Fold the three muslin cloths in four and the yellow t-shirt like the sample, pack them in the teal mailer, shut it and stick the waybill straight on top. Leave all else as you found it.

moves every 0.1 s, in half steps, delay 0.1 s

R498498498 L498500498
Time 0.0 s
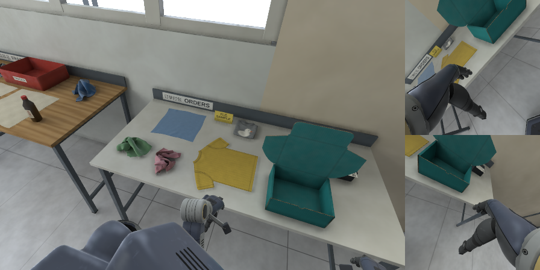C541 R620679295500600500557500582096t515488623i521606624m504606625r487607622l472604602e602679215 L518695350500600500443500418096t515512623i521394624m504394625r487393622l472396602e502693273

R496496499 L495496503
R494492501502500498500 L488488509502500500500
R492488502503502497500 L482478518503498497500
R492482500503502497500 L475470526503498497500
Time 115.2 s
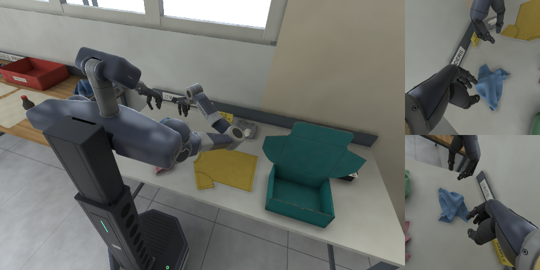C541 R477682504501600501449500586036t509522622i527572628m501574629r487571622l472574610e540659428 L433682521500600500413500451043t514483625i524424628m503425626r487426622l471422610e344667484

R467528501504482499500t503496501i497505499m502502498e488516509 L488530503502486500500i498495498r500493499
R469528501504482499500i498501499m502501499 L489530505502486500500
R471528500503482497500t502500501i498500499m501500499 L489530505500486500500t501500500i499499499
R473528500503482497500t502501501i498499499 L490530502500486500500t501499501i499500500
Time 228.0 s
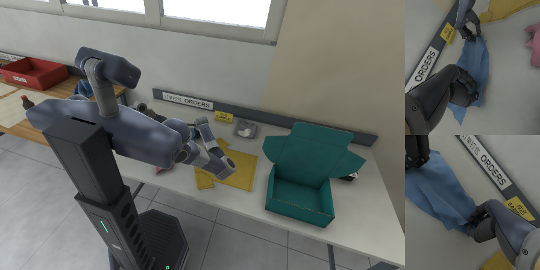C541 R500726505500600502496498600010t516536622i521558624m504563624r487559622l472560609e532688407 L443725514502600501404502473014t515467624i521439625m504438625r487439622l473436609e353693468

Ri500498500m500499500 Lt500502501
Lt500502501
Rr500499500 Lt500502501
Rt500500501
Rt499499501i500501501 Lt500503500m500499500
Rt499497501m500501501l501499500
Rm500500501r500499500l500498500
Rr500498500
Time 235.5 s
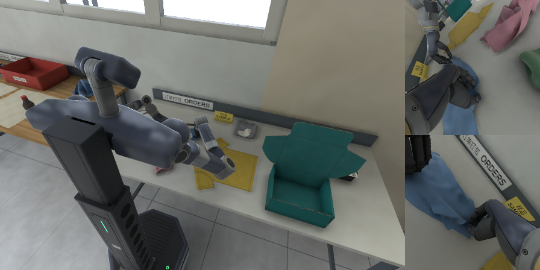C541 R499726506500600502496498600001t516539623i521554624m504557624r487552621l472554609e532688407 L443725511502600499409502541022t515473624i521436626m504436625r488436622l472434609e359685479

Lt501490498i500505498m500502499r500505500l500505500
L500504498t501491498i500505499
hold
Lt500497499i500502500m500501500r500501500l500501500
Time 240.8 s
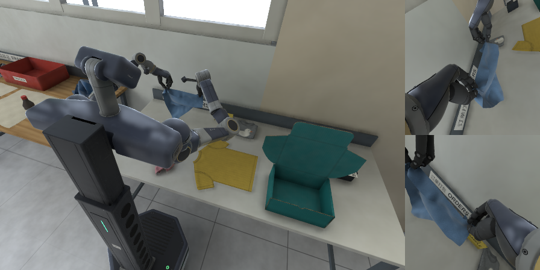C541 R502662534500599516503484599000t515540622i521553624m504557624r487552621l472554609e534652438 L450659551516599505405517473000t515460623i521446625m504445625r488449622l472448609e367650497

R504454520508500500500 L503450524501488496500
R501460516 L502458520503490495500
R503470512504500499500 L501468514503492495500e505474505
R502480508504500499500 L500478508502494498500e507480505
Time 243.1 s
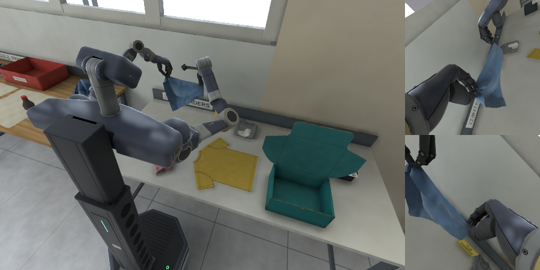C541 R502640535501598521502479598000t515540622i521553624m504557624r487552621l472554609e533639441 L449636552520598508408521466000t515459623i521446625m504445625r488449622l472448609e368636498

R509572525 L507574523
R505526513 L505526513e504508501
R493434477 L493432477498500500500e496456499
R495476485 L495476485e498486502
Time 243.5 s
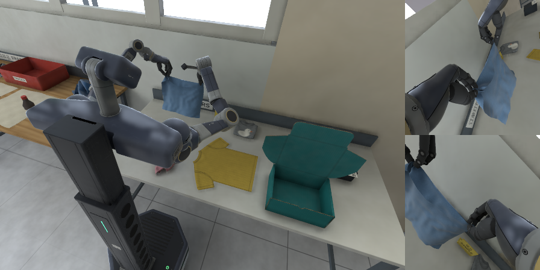C541 R502644537500598521503479598000t515540622i521553624m504557624r487552621l472554609e532643442 L450640554520598507408521465000t515459623i521446625m504445625r488449622l472448609e369640498

R507576521 L506578519
R512588534 L511590532
R507542521 L509540521
R502506502
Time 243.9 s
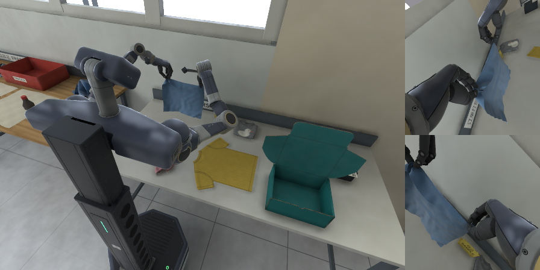C541 R504653540500598521502479598000t515540622i521553624m504557624r487552621l472554609e532647442 L451649558519598507408520465000t515459623i521446625m504445625r488450622l472448609e370643498

hold
R498494490
hold
L500502500
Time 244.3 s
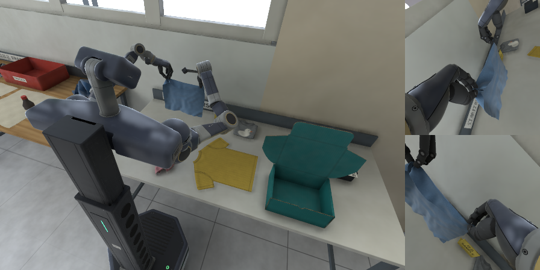C541 R503652539501598521502479598000t515540622i521553624m504557624r487552621l472554609e532647442 L451648557520598507408521465000t515459623i521446625m504445625r488450622l472448609e369643498

hold
hold
hold
L499496494
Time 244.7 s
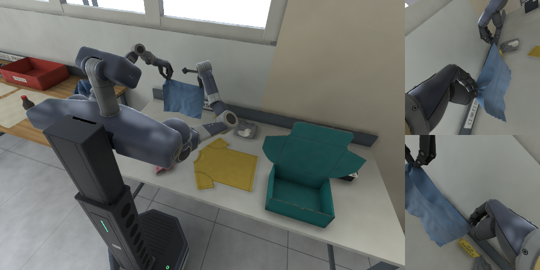C541 R503653540501598521502479598000t515540622i521553624m504557624r487552621l472554609e532647442 L451649557519598507408521465000t515459623i521446625m504445625r488450622l472448609e369643498

R499496496 L499496494
hold
hold
hold
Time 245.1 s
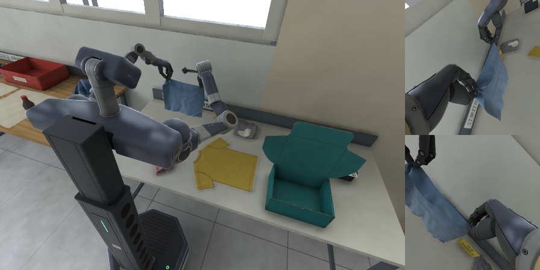C541 R503652539501598521502479598000t515540622i521553624m504557624r487552621l472554609e532647442 L451649557519598507408521465000t515459623i521446625m504445625r488450622l472448609e369643498

hold
hold
hold
hold
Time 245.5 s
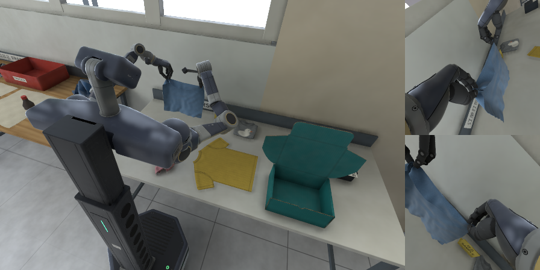C541 R503652539501598521502479598000t515540622i521553624m504557624r487552621l472554609e532647442 L451648557519598507408521465000t515459623i521446625m504445625r488450622l472448609e369643498

hold
hold
hold
hold
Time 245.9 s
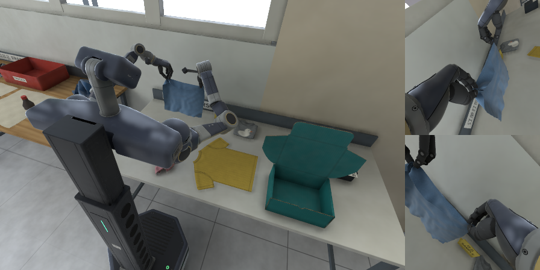C541 R503652539501598521502479598000t515540622i521553624m504557624r487552621l472554609e532647442 L451648557519598507408521465000t515459623i521446625m504445625r488450622l472448609e369643498

hold
hold
hold
R502500508 L501502506
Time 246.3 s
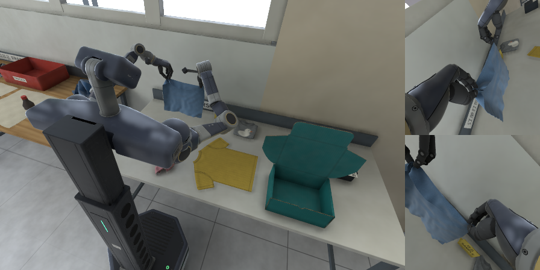C541 R503652539501598521502479598000t515540622i521553624m504557624r487552621l472554609e532647442 L451648557519598507408521465000t515459623i521446625m504445625r488450622l472448609e369643498

R506504517498500500500e492488510 L505508515500500502500
R510508528 L509514523498500502500
R512512534498500500500 L508520527499500504500
R509518531496500501500 L507526521
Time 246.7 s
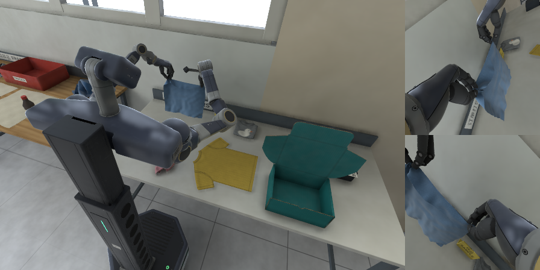C541 R505654545500598519502481598000t515540622i521553624m504557624r487552621l472554609e529645444 L452652562518598506408519465000t515459623i521446625m504445625r488450622l472448609e374641499

R507522521496500499500 L505530511501500504500
R501526506498500498500 L499536496499500504500
R496532491 L494538483
R493538479498500500500 L491540475498500502500
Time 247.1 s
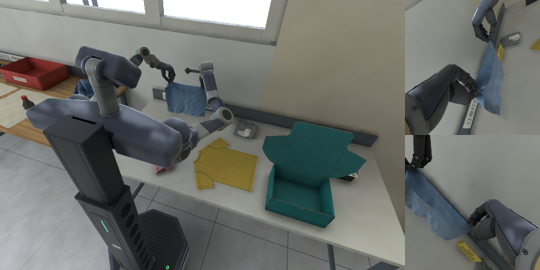C541 R506659548500599517502483599000t515540622i521553624m504557624r487552621l472554609e527646446 L453659563515599505408516465000t515459623i521446625m504445625r488450622l472448609e375643499

R492542475 L492540471498500502500e476530493
R492544471496500501500 L492542471498500502500e474526493
R489544470 L491542469498502502500e480528494
R490540472496500499500 L489538470498506502500
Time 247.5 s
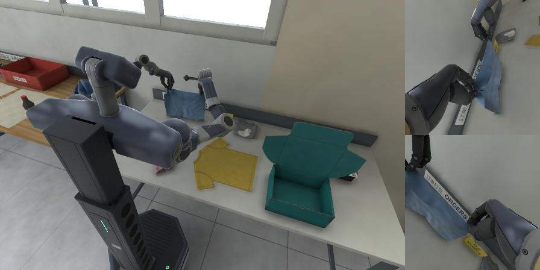C541 R504670542500599515502485599000t515540622i521553624m504557624r487552621l472554609e530655441 L450669556513599504407514466000t515459623i521446625m504445625r488450622l472448609e368652497

R490538474 L490536472500508502500
R492536471498500500500e508524482 L490536472501508504500
R489536470496500501500e508520482 L489536470499508504500
R489536470e506522482 L491536467498508502500
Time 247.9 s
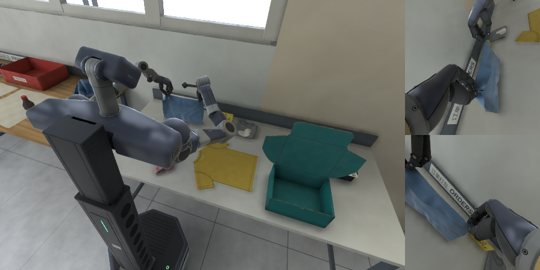C541 R502678537500599513502487599000t515540622i521553624m504557624r487552621l472554609e532659438 L448676551511599504405512470000t515459623i521446625m504445625r488450622l472448609e365657495

R489536470498500500500 L491536467498508502500
R489534468496500501500 L489534468498508502500
R489532468 L489534468498510502500
R489534468498500498500 L489534468498510502500
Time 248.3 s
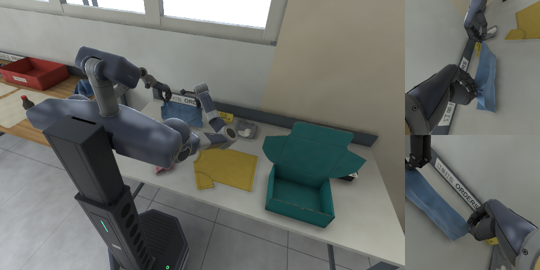C541 R500687530500599510503490599000t515540622i521553624m504557624r487552621l472554609e533666433 L446686544509600502403510477000t515459623i521446625m504445625r488450622l472448609e361665492

R488534466496500499500 L490532465498508502500
R488532466 L488532466498508502500
R488532466498500500500 L489532468498508502500
R488532466496500501500e504520479 L489534468501508504500
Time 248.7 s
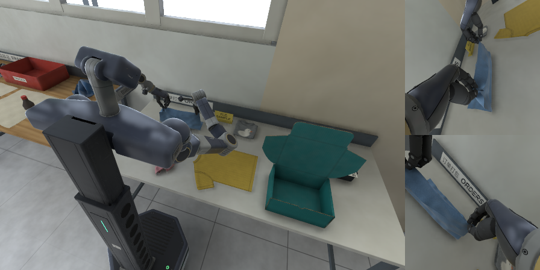C541 R497694523500600508503492600000t515540622i521553624m504557624r487552621l472554609e534672428 L443693537508600501402508483000t515459623i521446625m504445625r488450622l472448609e358670488

R488532466e504518479 L490534465501510504500
R488532466496498501500 L490532465498510502500
R488532466 L488532466498510502500
R488532466496500499500t501503500 L488532466498510502500e486516485
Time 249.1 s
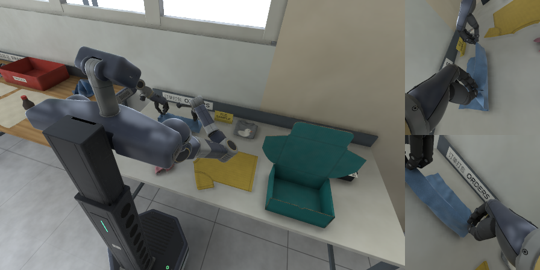C541 R495701516500600506502494600000t515540622i521553624m504557624r487552621l472554609e534675424 L441700531506600500401506490000t515459623i521446625m504445624r488450622l472448609e356674485

R488532466 L488532466501510504500
R486530466496500501500 L488532464501510504500
R488530464496500501500t501503499i500497499m500499500r500499500l501499500 L488532464498510502500
R488528464 L490530463498510502500
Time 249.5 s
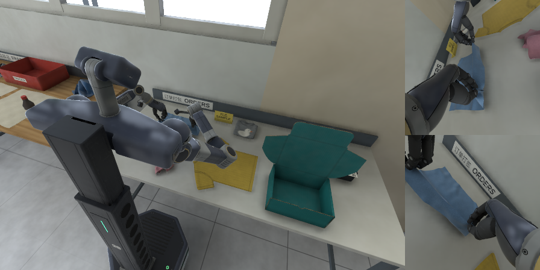C541 R492708509500600503502497600000t515541623i521554624m504557624r487552621l472554609e533681419 L439707523503600500400503497000t515459623i521446625m504445624r488450622l472448609e352679481

R488528464496500499500i499496499e497516476 L488530464501510504500
R486528462l500499500e497514476 L488528464501510504500
R488526462496500501500e496518474 L488526464498510502500
R488524462e494520473 L489524459498508502500
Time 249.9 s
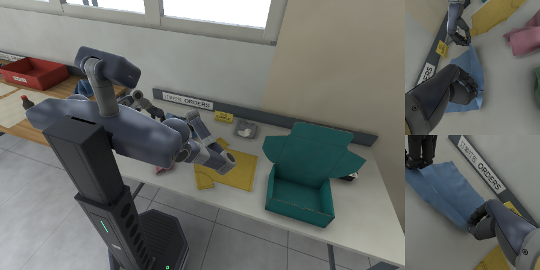C541 R489715500500600501502499600000t514540623i520553625m504556624r487551621l473553609e532686411 L436715515501600500400501506000t515459623i521446625m504445624r488450622l472448609e350684475

R487522460t501504499m500499500e494520471 L487522460
R487522458e493520467 L487520458
R485520458e491518467 L485520458
R486516462i500496499r500499500 L488516462m500501500
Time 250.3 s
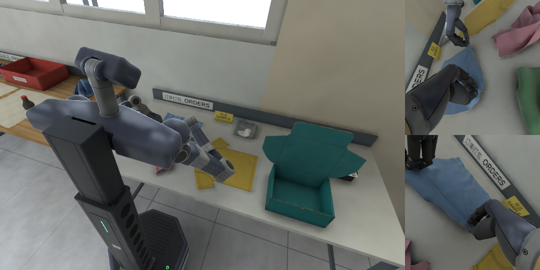C541 R487719492500600500502500600000t514541623i520553625m504555624r487551621l472552609e531690405 L433719507500600500400500507000t515459623i521446625m504445624r488450622l472448609e347688470

R488514466 L488514466
R492510473l500499500 L492510473
R494506481t501505499 L494506483
L498502490
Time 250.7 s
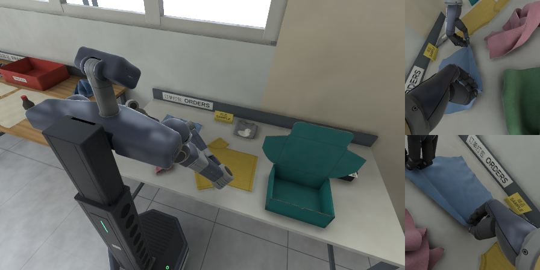C541 R484722486500600500502500600000t514540623i521553625m504555624r487550621l472552609e529693398 L431722500500600499400500507000t515459623i521446625m504446625r488450622l472448609e345692463

Rm500499500
R500500498i500495499r500499500 L500498498
Rl500499500
Rt501505498i500494498m500499500
Rt501506498r500499500
